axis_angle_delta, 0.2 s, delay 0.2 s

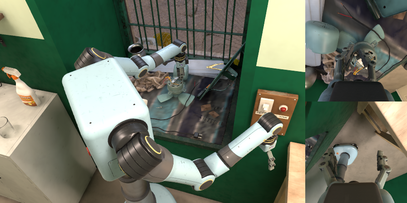R 516 -241 248, 0 0 -100, 0 -100 0, 104. L 536 487 135, 1 0 -100, -35 -94 0, 16. Camera -50 -677 1342, 21 65 -73, 90 -43 -12

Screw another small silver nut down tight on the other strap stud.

right position: 0.0 0.0 0.0
left position: 0.0 0.5 0.0; rotation: -0.01 -0.01 1.00 28.1; gripper: 0.9
